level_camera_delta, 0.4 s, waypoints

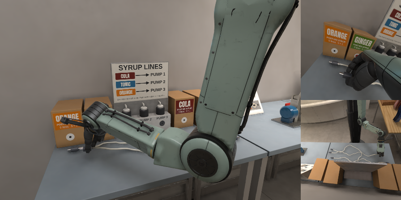R -264 376 647, -32 94 11, -2 -12 99, 14, tips 19 40 148, 31 72 150, 8 73 149, -14 51 68. Base. Camera 438, 0 26 97, 100 1 0

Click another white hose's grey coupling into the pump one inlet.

R518493514500518499486t503520494i498488496m500491497r500500500 B500500500
